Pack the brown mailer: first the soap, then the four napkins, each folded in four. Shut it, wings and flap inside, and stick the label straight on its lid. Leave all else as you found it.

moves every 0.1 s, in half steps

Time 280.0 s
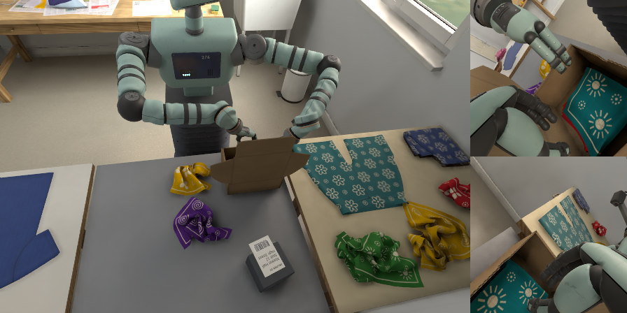C553 R517694408502599487599500517028t513519604i518560605m504560605e422637397 L542694394503599487598500522029t513481604i518440605m503439605e594637467

R468496494502510499500m500505500 L491496510501476502500
R461496492504512499500i500502500 L488494513503468503500
R459496491504514501500 L488494515503466503500
R458494489504514501500 L488496513503466503500
R459496491504514501500 L489496512503466503500
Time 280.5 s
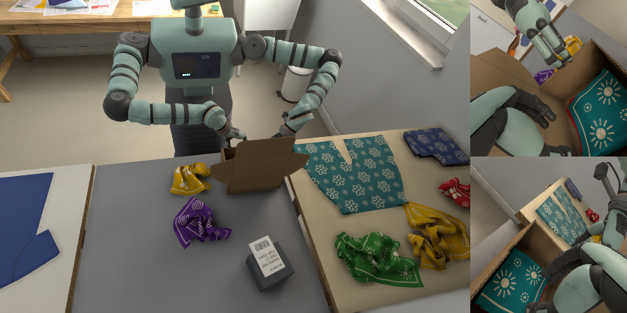C553 R507694405501600490600499505035t513516604i518563605m503564605e413636395 L540694397503599491587502550035t513484604i518437605m503437605e595633472

R459496491504512501500 L489496512503466503500
R459496491504512501500 L488496513503466503500
R459496491504514499500 L488494513503464501500
R459496491504514499500 L488494513503464501500
R458496489504514501500 L488496513503466503500
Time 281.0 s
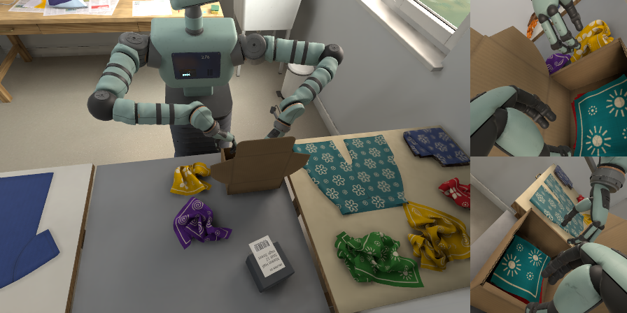C553 R496693402501600494600499492035t513515604i518563605m503564605e402636395 L537693401504600494566502575035t513484604i518437605m503437605e595630475

R460496489504514501500 L489496512503466503500
R461496490504512501500 L489496512503464503500
R459496491504512501500 L489496512503464503500e497500492
R458496489503514501500 L488494513503466503500
R458496489503514501500 L488494513503466503500
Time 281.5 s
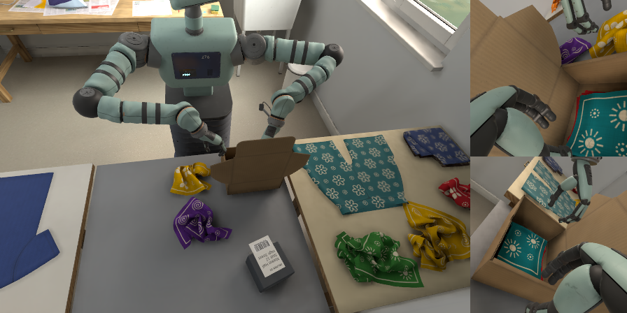C553 R486693399500600497598499480035t513515604i518563605m503564605e391634396 L535693403502600498541501591035t513484604i518437605m503437605e595630475

R461496490504512501500 L489496512503466503500
R468496494504510499500 L491496510503472503500
R475496496502508499500 L492496507501480502500
hold
R496498501 L497498503500496500500
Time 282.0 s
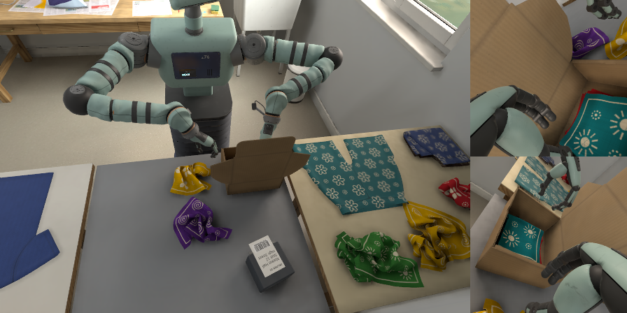C553 R479693397500600500596500472035t513515604i518563605m503564605e384634398 L533693405500600500520500598035t513484604i518437605m503437605e595631473

hold
hold
B500499500
B500493500
B501480501
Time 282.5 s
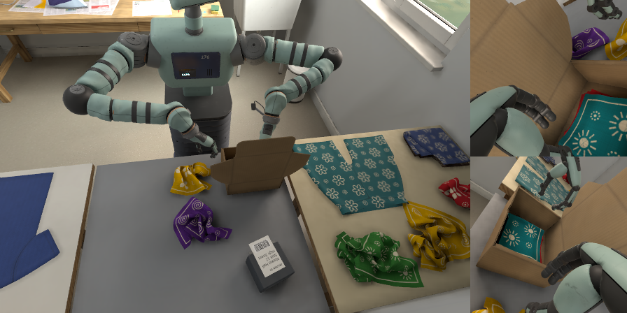C553 R478693397500600500596500472035t513515604i518563605m503564605e383634398 L533693405500600500519500598035t513484604i518437605m503437605e594632472

B502466501
B502455501
B502446501
B502441501
B503440501
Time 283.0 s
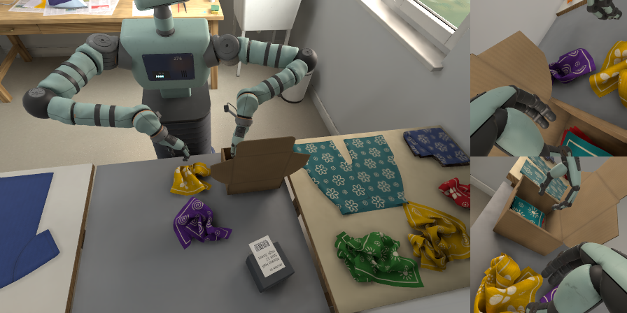C553 R453693391500600500596500473035t513515604i518563605m503564605e358634393 L507693400500600500519500598035t513484604i518437605m503437605e569632467

B503442501
B502448501
B501457501
B501468501
B501482500
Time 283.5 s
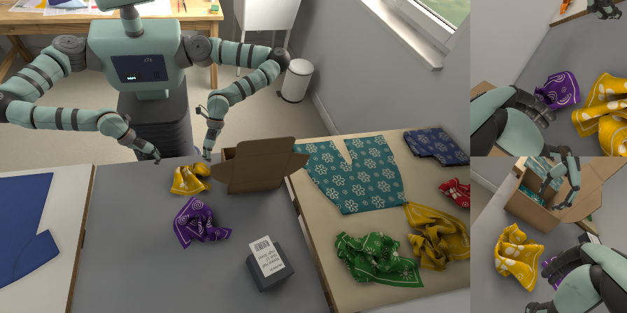C553 R427693386501600500596499473035t513515604i518563605m503564605e334634387 L481693395501600500518500598035t513484604i518437605m503437605e544632463

hold
hold
hold
L499496503
hold
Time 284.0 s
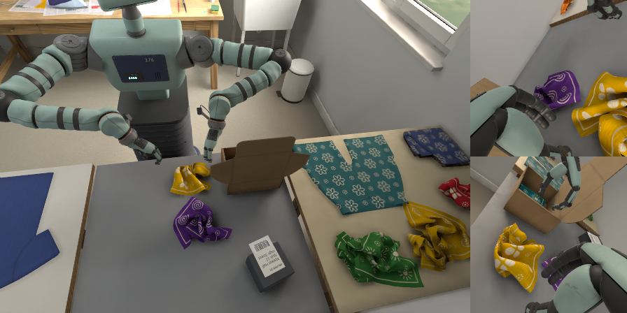C553 R428693386500600500596500473035t513515604i518563605m503564605e332634386 L482693395500600500518500598035t513484604i518437605m503437605e543631463

hold
hold
hold
hold
hold
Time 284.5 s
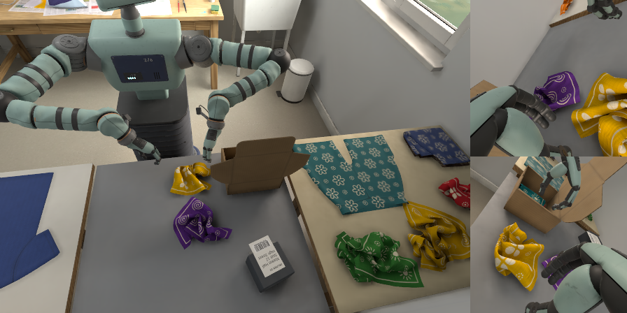C553 R427693386500600500596500473035t513515604i518563605m503564605e332634386 L481693395500600500518500598035t513484604i518437605m503437605e543631463

R521502499500504500500t500501500i500499500m500499500 L512492504
R547508494500506500500t500509499i500495499m500497499 L529488509
R573516491500510500500t500502500i500498500m500498500 L544486512
R592522491500514500500t500507499i500496499m500497499 L556484514
R597526492499514498500t501516496i500489498m500493499 L556484514
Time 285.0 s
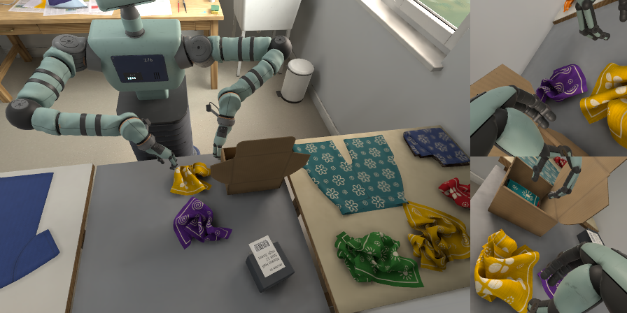C553 R445698384499600501594501465026t513521604i518559605m504561605e348638384 L492690397500600500518500598035t513484604i518437605m503437605e543624472

R590528492497514499500t500501500i500499500m500499500 L551486514
R580530491497514499500t501508498i500494499m500497499 L546486511
R570530495499514498500t499490503i500506502m500502501 L539488510
R563530497499514498500 L534492507
R558532497499514498500t499492502i500505501m500502501 L530494508
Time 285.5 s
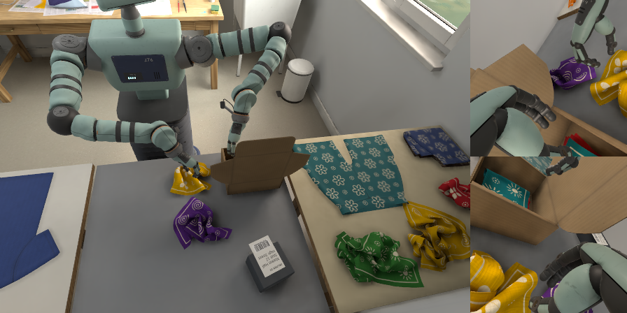C553 R464706382499600501589501454023t513523604i518557605m503559605e371646387 L503688400500600500518500598035t513484604i518437605m503437605e542616482

R554534498 L528494507
R549536502 L525496506
R539538503 L518496504
R526540502 L514496504
R513538500
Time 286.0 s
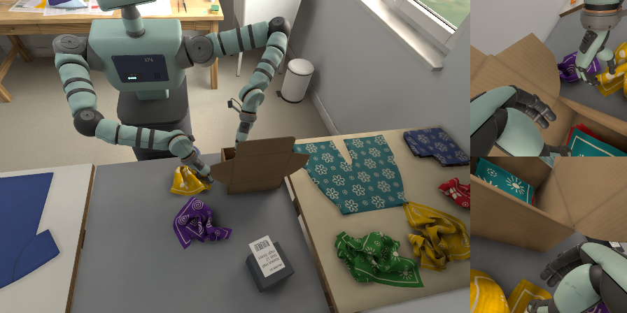C553 R476717382499600501587501451027t512520605i518559605m503560605e384654393 L510688401500600500518500598035t513484604i518437605m503437605e541613486

R503536501 L499498503
R499534503
R496530501
R497522503
R499514503e508504506
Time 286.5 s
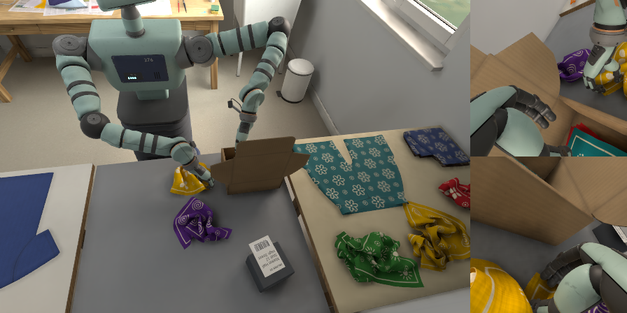C553 R477726382500600500587500451027t512520605i518559605m503560605e386660396 L510688401500600500518500598035t513484604i518437605m503437605e541613486

R498510501
R498506501
hold
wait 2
Rt501501500
Rt500506500i500496500m500496500
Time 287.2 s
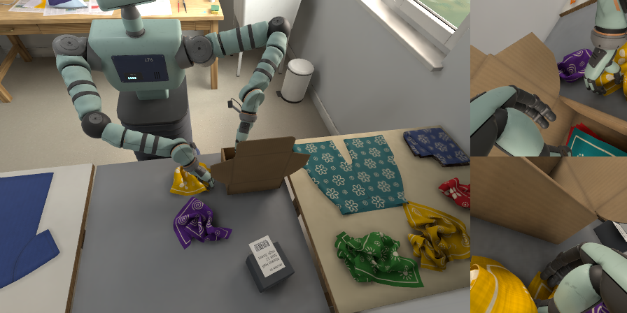C553 R477728382500600500587500451027t512520604i518559605m504560605e386660396 L510688401500600500518500598035t513484604i518437605m503437605e541613486

hold
Ri500496500m500495500
Rt500505500i500495500m500495500
Rt501501500i500499500m500501500
Rt501505499i500497500m500499500
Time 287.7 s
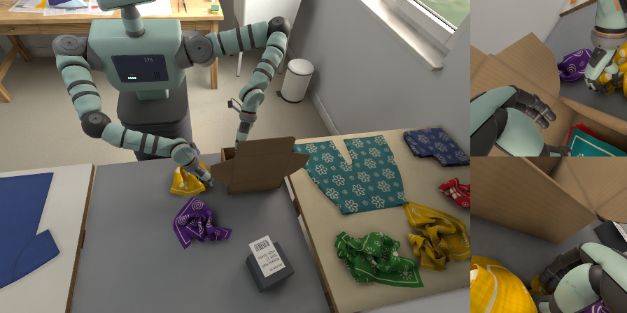C553 R477728382500600500587500451016t512525605i518554605m504554605e386660396 L510688401500600500518500598035t513484604i518437605m503437605e541613486

Rt501510497i500495498m500497499
Rt501510497i500494498
R497500503
hold
hold
hold
